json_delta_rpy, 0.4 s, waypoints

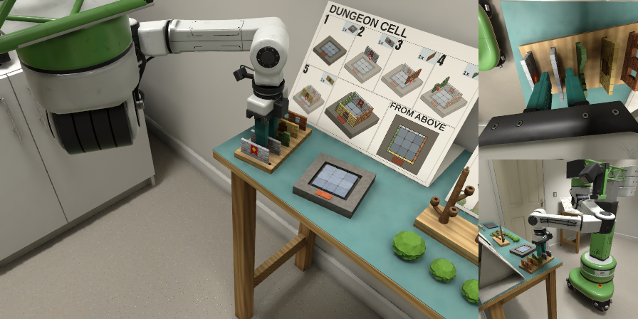R 721 31 51, 0 0 -100, 98 19 0, 26. Camera 140 -515 675, 51 56 -66, 74 -68 -1

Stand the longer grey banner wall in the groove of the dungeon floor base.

{"arm": {"position": {"x": 0.0, "y": 0.0, "z": -12.0}, "grip": 0.00}}
